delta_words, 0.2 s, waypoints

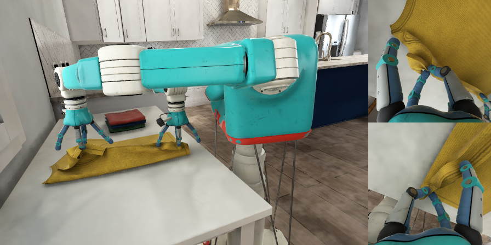R -38 318 716, -1 100 1, -15 -1 99, 0, tips 0 -7 123, 75 0 122, 0 6 123, -75 0 122. L -341 267 619, -4 100 2, -21 -2 98, 0, tips 0 5 123, 76 0 122, 0 -8 122, -84 0 118. Base. Camera 374, -2 32 95, 100 6 0

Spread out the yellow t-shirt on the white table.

R left 2 down 6 away 8 cw 10t500530474m500460458r500500500 L left 8 down 17 away 23 cw 7 tipleft 2t500469472i500500500m500539461r499500500 B500500500
